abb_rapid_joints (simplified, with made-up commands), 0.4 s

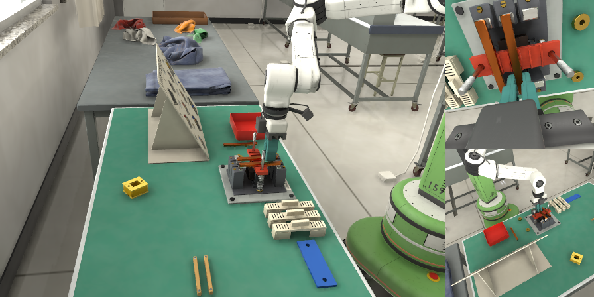R joints 58 81 -116 109 71 -69 78, 802 -97 94, 0 -1 -100, -37 -93 1, 11. Torso joints 524. Base. Camera 1409 638 639, -46 -74 -49, -86 50 4
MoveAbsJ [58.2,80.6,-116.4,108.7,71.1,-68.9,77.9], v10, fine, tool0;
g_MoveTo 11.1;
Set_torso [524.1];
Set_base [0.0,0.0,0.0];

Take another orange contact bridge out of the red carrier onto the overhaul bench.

MoveAbsJ [59.6,83.5,-113.3,112.1,74.1,-71.5,78.1], v100, fine, tool0;
g_MoveTo 0.3;
